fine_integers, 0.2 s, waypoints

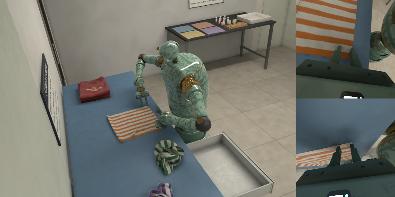R 323 -162 817, 0 64 -77, -100 -1 -1, 29. L 307 157 817, -1 -65 -76, -100 1 0, 27. Base. Camera 782 1626 1986, -23 -83 -51, -94 32 -9
32305,-16203,81705,-18250,18107,6550,2880,30674,15700,81705,18049,-18117,6642,2715,0,0,0

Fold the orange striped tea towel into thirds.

32481,-16235,81571,-18277,18186,6597,1881,30797,15743,81574,18099,-18133,6535,1914,2,-2,3
